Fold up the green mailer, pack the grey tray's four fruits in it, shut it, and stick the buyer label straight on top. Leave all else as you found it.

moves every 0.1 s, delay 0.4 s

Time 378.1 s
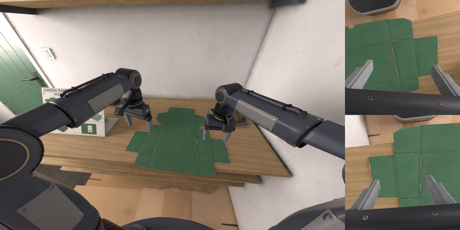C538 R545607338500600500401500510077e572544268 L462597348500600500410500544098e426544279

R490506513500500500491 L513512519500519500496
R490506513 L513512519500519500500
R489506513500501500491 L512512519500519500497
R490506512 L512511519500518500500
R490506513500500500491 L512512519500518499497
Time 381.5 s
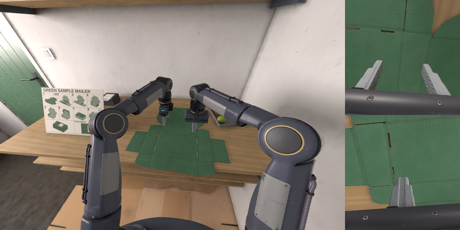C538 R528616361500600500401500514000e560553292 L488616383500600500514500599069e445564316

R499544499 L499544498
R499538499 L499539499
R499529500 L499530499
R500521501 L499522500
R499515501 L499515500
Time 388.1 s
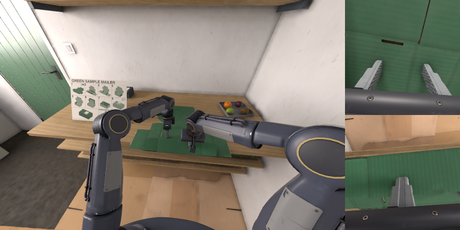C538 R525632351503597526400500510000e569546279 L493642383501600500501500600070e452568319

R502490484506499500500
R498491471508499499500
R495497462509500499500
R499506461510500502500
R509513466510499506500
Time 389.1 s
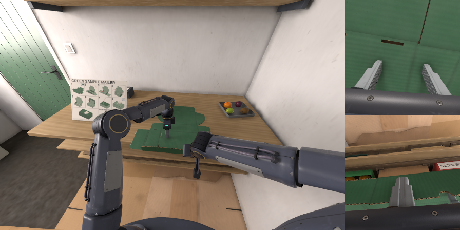C538 R528633332496589545401492508000e578541256 L493642383501600500501500600070e452568319

R536508505
R530502513499499502500
R522495522499499503500
R511491528498498506500
R501490529496497508500
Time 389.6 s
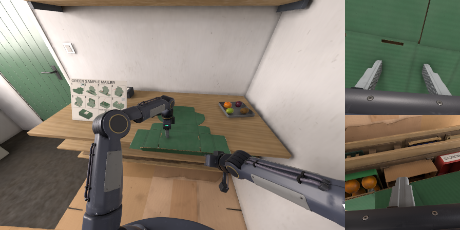C538 R549640331484583554402479503000e583542244 L492642383501600500501500600070e452568319

R492489529494496509500
R484490526493496507500
R477493522491497505500
R472496516490498503500
R469499508490499500500
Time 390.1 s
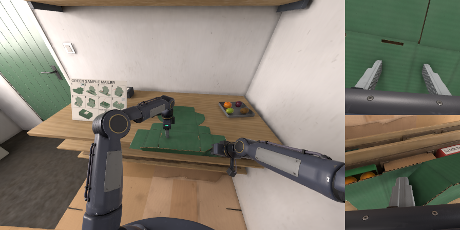C538 R552635344473584547405468501000e584543253 L492642383501600500501500600070e452568319

R468502500490499497500
R469505493491499495500
R473507488493500494500
R480507486496500494500
R488506487497500496500
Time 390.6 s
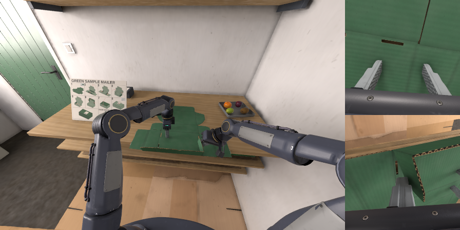C538 R538633351469590531406466504000e579544267 L492642383501600500501500600070e452567319

R493506489498500497500
R496505491499500498500
hold
hold
R501501499500500500500
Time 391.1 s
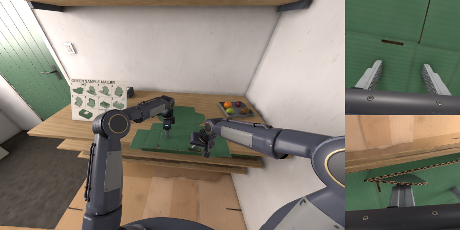C538 R528635345478595523403475506000e574544270 L492642383501600500501500600070e452568319

hold
hold
hold
hold
R502502499
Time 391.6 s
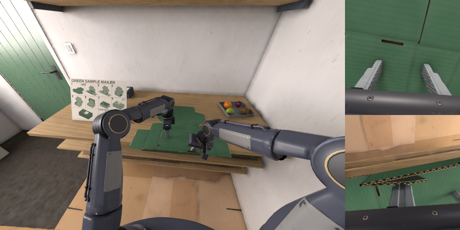C538 R527636344479595523403477506000e573543270 L492642383501600500501500600070e452568319

R502502498
hold
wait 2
R504497503503500501500
R509493506507500503500
R516488509510501506500
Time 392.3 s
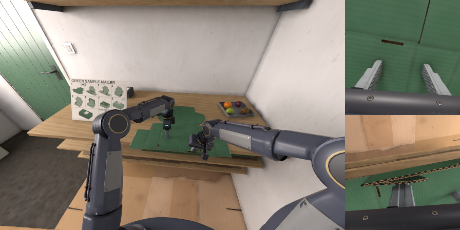C538 R528636344479595523403477506000e573543269 L492642383501600500501500600070e452568319

R523485510512501507500
R530483506512500507500
R535483500511500506500 L499510497
R536486494510501504500 L499502496
R535489494508501502516 L500494493500501501504
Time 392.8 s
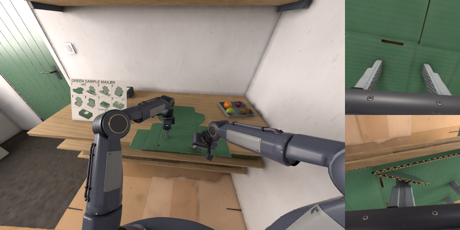C538 R533631347473590535405470504000e578543263 L492642383501600500501500600070e452568319

R531492506500498503500 L504491481500502501500
R527494522491495506529 L510492468501504500507
R525496533486494508500 L513497460500504500500
R524496536486494508535 L513500459500504500507
R522496535487494508500 L511504464500503500500
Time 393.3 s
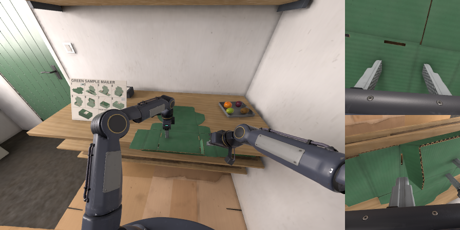C538 R550624347466582547407462499000e584543250 L493640379500600500502500600071e452565317

R522498536487494508509 L509508470500503500500
R521502538491495510500 L505512482501501500500
R520507540496496511500 L502512494502500500500
R518510542500497512500 L501508499505500500500
R516514542501498512500 L501508500507500500500
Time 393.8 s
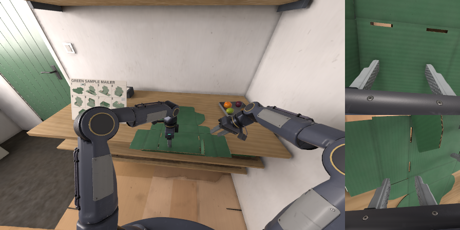C538 R562621365451584522414450500045e586551278 L498641361500600501509499600080e449557307

R510520535501499510500 L501508500509500499500
R504525527501500508500 L501508500509500499500
R494526515502500505500 L501508500508500499500
R489523506501500503500 L501508500506500500500
R484517502
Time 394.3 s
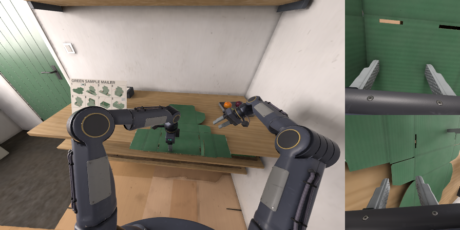C538 R570626386434574515425434498045e592572302 L498642360501599510509490599080e448554304

R484509502
R482503501
R484501501
R486501501
R490501500500500499497
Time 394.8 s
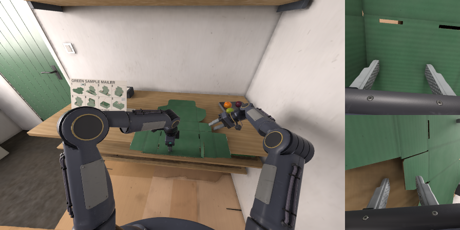C538 R564636390430570516429430497045e592578306 L498642360501598519509481598080e447552301

R493498500500501496500 L501509500499500500500
R496495501499501492500 L501509500497500500500
R494493501497501488495 L501509500494500500500
R492492501496502485489 L501509500493500501500
R490491502497502483500 L501509500492500501500
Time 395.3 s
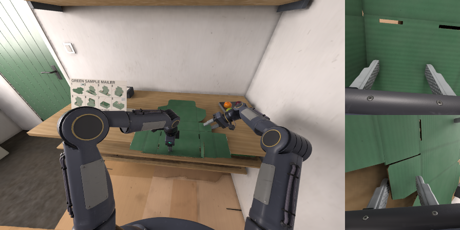C538 R557636391432572516427432497042e589575306 L498642360501598518509482598080e447552301

R491493503497502482494 L501509499493500501500
R491494504496502482500 L501509499493500501500
R490495504496502482495 L501510499494500500500
R490496504496502482500 L501511499
R490497505497501482495 L501513499499500500500
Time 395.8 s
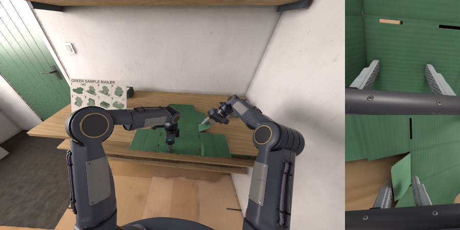C538 R553632392454588514412453503026e577569307 L498642360500600505509495599080e448555305

R491499506496501482500 L501514499
R492501507496501482497 L501515499
R495503507497501485500
R497502505498501490500
R499502502499500495500
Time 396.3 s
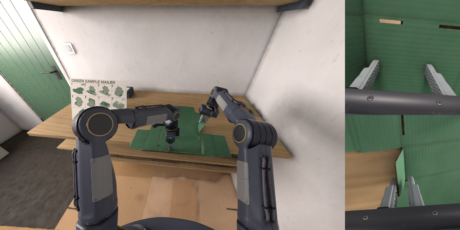C538 R548629395484598508402483508016e562571312 L499642360500600500509500600080e449557308

R500502499500500498500
hold
R501501498500500500487
hold
R501501499
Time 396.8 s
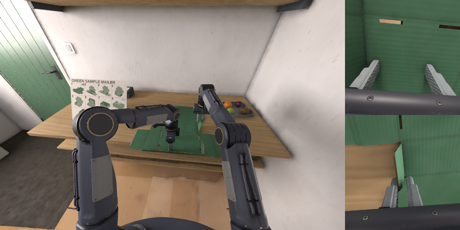C538 R546630398500600505400500509014e554578317 L499642360500600500509500600080e449557308

hold
hold
hold
hold
hold
R502498494500500499505
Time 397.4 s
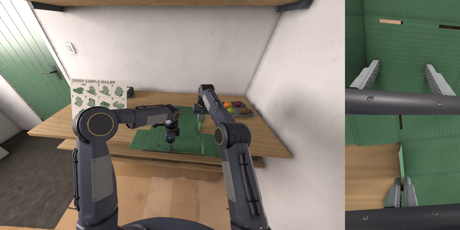C538 R546630398500600505400500509003e554578317 L499642360500600500509500600080e449557308

R502495489
R501491482500500499500
R499488476499500500500
R497488473
R497491472498499500500
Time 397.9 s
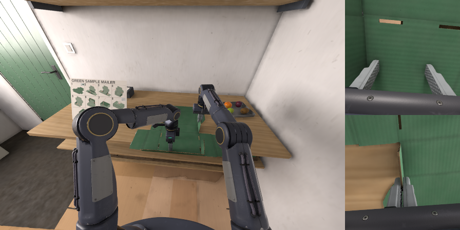C538 R546629397501600507400500509002e554574314 L499642360500600501510499600080e449557307

R497495471
R497498470499499500500
R497502471
R497505471
R497508471498499500500
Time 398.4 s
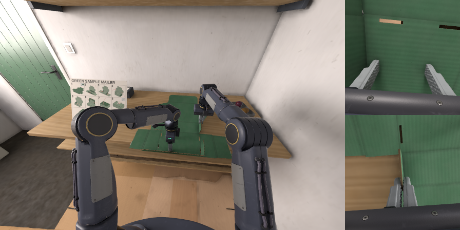C538 R545624386501600509401500510003e556561303 L499642359500600501511499599080e449556307

R497511471
R498514473
R498517475498499500500
R498520478
R499523481
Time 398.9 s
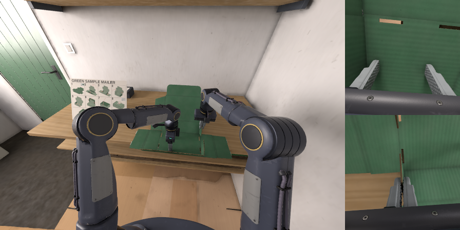C538 R544625374501599512401500510003e558552291 L499642360500600500511500599080e449557308

R499523488
R500524493496500500500
R501526497
R501528499495499501500
R502529500496499500500
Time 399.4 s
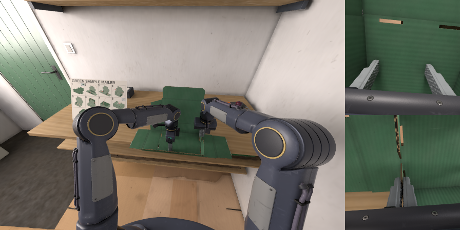C538 R543631366501599513400500510002e560548286 L499642360500600500511500599080e449557309

R502527500
R502525501
R502522500498500500500
R502523500
hold
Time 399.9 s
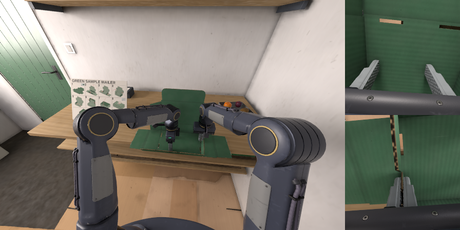C538 R543638365501600509400500509003e559550290 L499642360500600500510500600080e450557309

hold
R501511501
R501511501498500500490 L500514500500499501492
L500508500500500501500
L499500500500500500476
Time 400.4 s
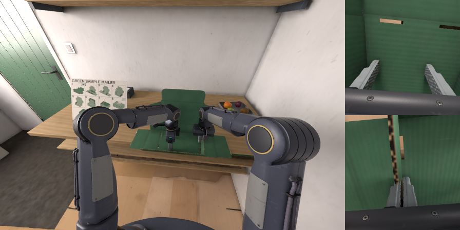C538 R543641365501600509400500509003e559551291 L499642360500600500510500600080e450557309

L496487501500499498500
L492475504500498496473
L481470509500495491500
L471472514500493486478
L464475517500491483500
L466479517500491483489
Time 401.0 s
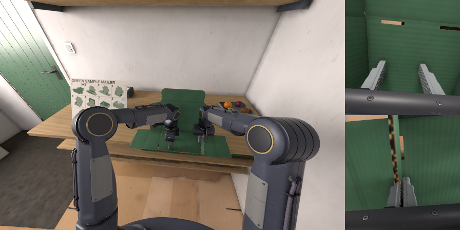C538 R543641364501600508400500509003e559551290 L498638360502600500509500600049e447555306

L467484517501490483500
L470490516502490483497
L472497515503490483500
L474501515504490484500
L474503515504490484500
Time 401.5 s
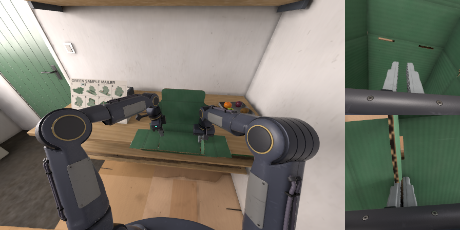C538 R543641364501600508400500509002e559551290 L482625367527596502495499600012e431554298

L475503515504490484500
L473503516504489483500
L475503516504489483491
L477504518504490484500
L484507521504491486500
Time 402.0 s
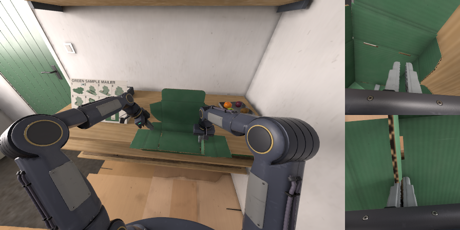C538 R543641365501600508400500509002e559551290 L468624375552584514477498597009e420556293

L493515532503494491500
L504521539
L519521532
L530515517
L533509501500499500500
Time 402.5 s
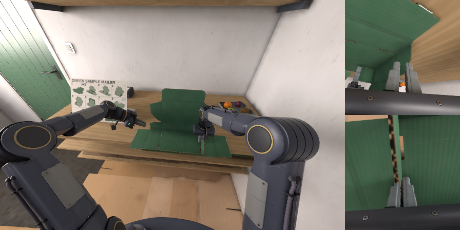C538 R543641365501600508400500509002e559551290 L456626385569566530460500592000e411563296

L528506489500497501500
L516504478499493503500
L505501471498489504500
L502500469497485505500
L506500471496483506500
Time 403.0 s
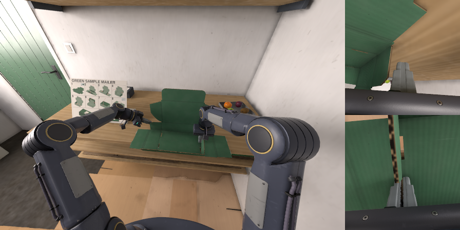C538 R543641364501600508400500509002e559551290 L467633395570564531459500591000e414567304

L513501473495482506500
L518501476495482506500
L522501480495482505500
L524501485495482504500
L523501490495481503500
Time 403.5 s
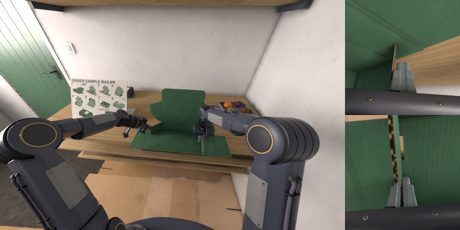C538 R543641365501600508400500509002e559551290 L470634382555571543438500579000e421553290

L525501493495481503500
L524501497496481503500
L525502500496481502500
L521502503496481501500
L519501505496481501500
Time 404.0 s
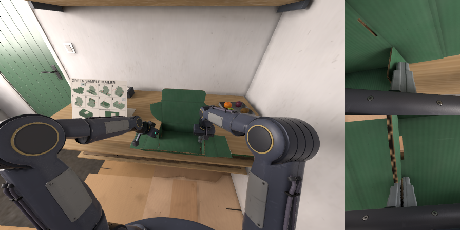C538 R544641365501600508400500510003e559551290 L480634374534579552416500554000e438544284

L518501508496481501500
L518501510496482501500
L516501511496489501500
L513501511496496501500
L509500510
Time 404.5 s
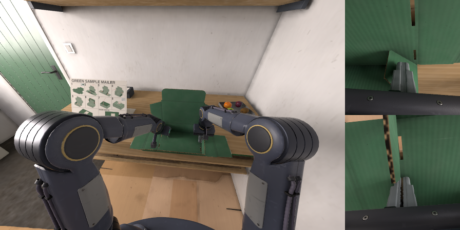C538 R543641365501600508400500510002e559551290 L490634375513583554403500523000e462543284

L506501507498500500500
L504501504
hold
hold
hold
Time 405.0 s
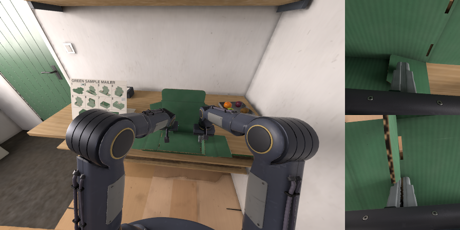C538 R543641365501600508400500510002e559551290 L496634381505586550401500510000e470546288

hold
hold
L502500499
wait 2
L501500499
hold
L500500498
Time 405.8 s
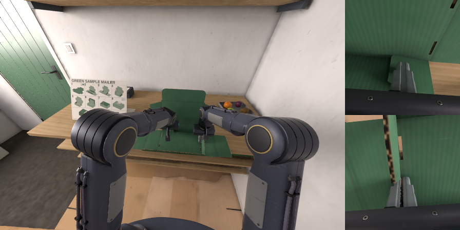C538 R543641365501600508400500510002e559551290 L496634381505587550401500510000e470546289

L495500492502500500500
L489499485505501500500
L486497484505507499500
L486497487505514499500
L484497491504518499500
L485497492503520499500
L483495495503520499500
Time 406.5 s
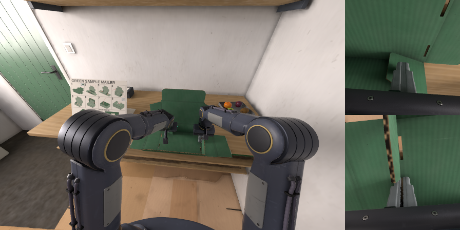C538 R543641365501600508400500510002e558551290 L493633377507584553401500514000e465543284

L483494497504520498500
L481493500504519498500
L481492501504518498500
L481488498503514498500
L482485492500507500500
